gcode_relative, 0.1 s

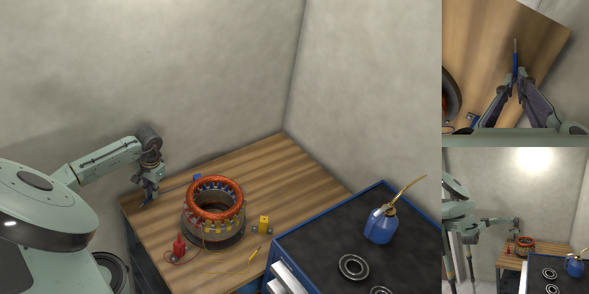R 570 394 823, 0 0 -100, -32 95 0, 8. Base. Camera 107 -551 1989, 46 58 -67, 81 -59 5

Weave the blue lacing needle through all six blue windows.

G91 G1 X17.4 Y-1.0 Z18.0 A-0.1 B0.0 C-1.0 S0.2
